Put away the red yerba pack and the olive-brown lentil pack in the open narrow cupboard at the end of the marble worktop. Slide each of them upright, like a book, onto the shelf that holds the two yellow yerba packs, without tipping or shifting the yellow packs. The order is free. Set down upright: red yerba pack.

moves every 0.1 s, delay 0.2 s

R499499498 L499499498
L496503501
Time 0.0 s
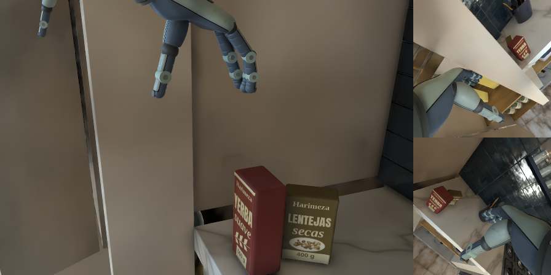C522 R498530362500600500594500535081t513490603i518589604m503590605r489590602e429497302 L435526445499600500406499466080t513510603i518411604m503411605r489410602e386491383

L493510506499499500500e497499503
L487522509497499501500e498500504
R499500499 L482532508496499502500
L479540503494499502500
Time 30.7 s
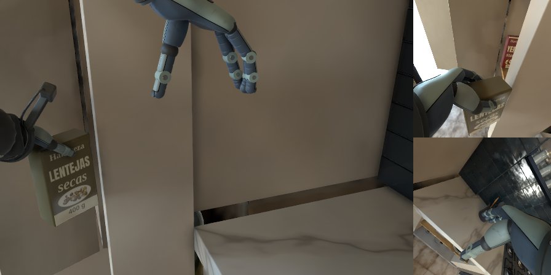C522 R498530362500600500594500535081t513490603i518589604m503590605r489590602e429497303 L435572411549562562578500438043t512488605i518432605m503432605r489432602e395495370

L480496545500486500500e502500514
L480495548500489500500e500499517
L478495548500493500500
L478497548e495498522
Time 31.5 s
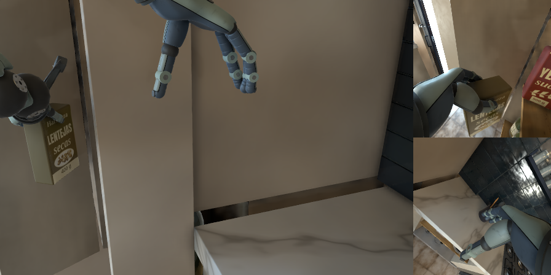C522 R498530362500600500594500535081t513490603i518589604m503590605r489590602e429497302 L416571452527562574594500465043t513488605i517432605m503432605r489432602e393494388

L499491536501516500500e475497525
L502488521500517500500
L502487507500514499500
L502488499501511500500e494493480
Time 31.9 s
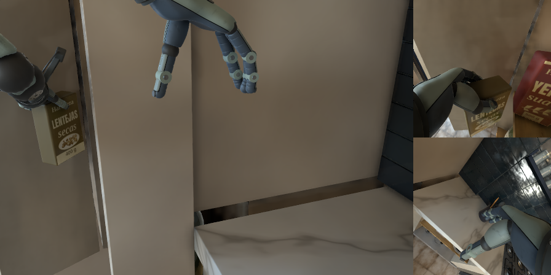C522 R498530363500600499594500535081t513490603i518589604m503590605r489590602e429497302 L414569471540562567586500448043t513488605i517432605m503432605r489432602e382492399

L502488496501509500500e520495443
L503485493501507500500e523499439
L504484491500506500500e510501460
L501490494e502501482
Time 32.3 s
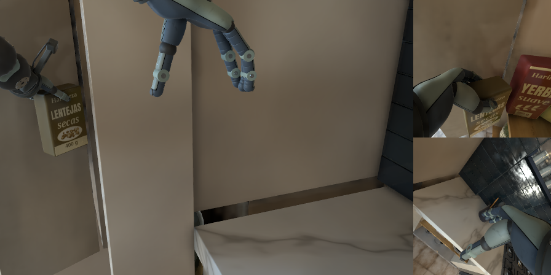C522 R498530362500600500594500535081t513490603i518589604m503590605r489590602e429497302 L415565472550562560576501436043t513488605i517432605m503432605r489432602e385490382

Le501501495
Lt502468491m501509499
hold
hold
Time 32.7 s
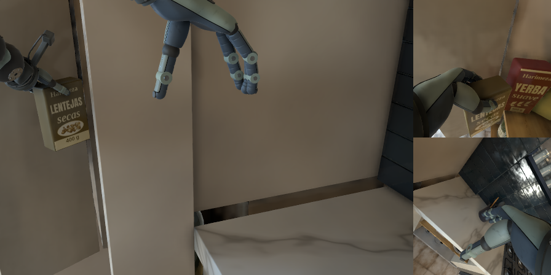C522 R498530362500600500594500535081t513490603i518589604m503590605r489590602e429497303 L416562470553562558574500433043t513488605i517432605m503432605r489432602e385490377

hold
L500497497
L500497496
hold
